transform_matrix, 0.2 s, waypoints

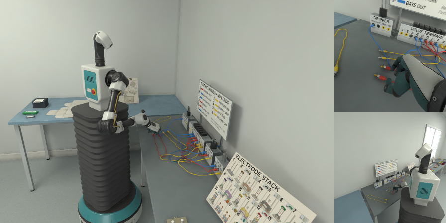R 251 -290 41, 29 30 -91, 74 -68 1, 12, tips 18 28 106, 18 66 108, 7 43 74, -10 40 66, -21 39 60. Base. Camera -939 -1302 846, 75 56 -37, 61 -79 4
matrix: 0.611 0.735 0.293 0.251 0.669 -0.678 0.305 -0.290 0.423 0.010 -0.906 0.041; gripper: 0.012; thumb: 0.018 0.028 0.106; index: 0.018 0.066 0.108; middle: 0.007 0.043 0.074; ring: -0.010 0.040 0.066; little: -0.021 0.039 0.060
base: 0.000 0.000 0.000

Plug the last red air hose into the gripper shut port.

matrix: 0.609 0.739 0.289 0.251 0.671 -0.674 0.309 -0.288 0.423 0.006 -0.906 0.035; thumb: 0.018 0.027 0.106; index: 0.018 0.065 0.108; little: -0.021 0.039 0.059
